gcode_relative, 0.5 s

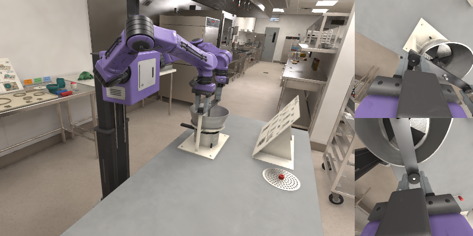R 456 -81 241, 0 0 -100, 99 -17 0, 31. L 492 166 241, 0 0 -100, 25 -97 0, 31. Base. Camera 642 -986 567, -29 88 -38, 94 34 6

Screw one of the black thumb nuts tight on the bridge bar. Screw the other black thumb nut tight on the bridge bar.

T1 G91 G1 X0.0 Y0.0 Z0.0 A0.0 B-0.1 C-0.3 S48.1
T2 G91 G1 X-0.4 Y0.2 Z0.1 A0.0 B-0.1 C0.0 S47.9
